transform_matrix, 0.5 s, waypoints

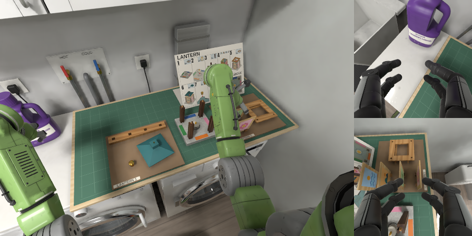R 575 -365 178, 11 -55 -82, -98 -18 -1, 38, tips 18 -27 146, 18 27 146, -18 27 146, -18 -27 147. L 530 458 201, 41 40 -82, 70 -71 0, 50, tips 18 33 146, 18 -33 146, -18 -33 147, -18 33 146. Base. Camera 110 -13 712, 65 -11 -75, -17 -98 0
right matrix: 0.148 -0.983 0.110 0.575 -0.811 -0.184 -0.555 -0.365 0.565 -0.007 -0.825 0.178; gripper: 0.038; thumb: 0.018 -0.027 0.146; index: 0.018 0.027 0.146; middle: -0.018 0.027 0.146; ring: -0.018 -0.027 0.147
left matrix: 0.582 0.704 0.407 0.530 0.580 -0.710 0.399 0.458 0.570 0.004 -0.821 0.201; gripper: 0.050; thumb: 0.018 0.033 0.146; index: 0.018 -0.033 0.146; middle: -0.018 -0.033 0.147; ring: -0.018 0.033 0.146
base: 0.000 0.000 0.000

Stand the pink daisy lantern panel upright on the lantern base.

right matrix: 0.149 -0.983 0.107 0.557 -0.806 -0.184 -0.562 -0.414 0.572 -0.003 -0.820 0.155; gripper: 0.039; index: 0.018 0.028 0.146; middle: -0.018 0.026 0.146; ring: -0.018 -0.026 0.146
left matrix: 0.582 0.704 0.407 0.530 0.580 -0.710 0.399 0.458 0.570 0.004 -0.822 0.201; gripper: 0.049; thumb: 0.019 0.032 0.146
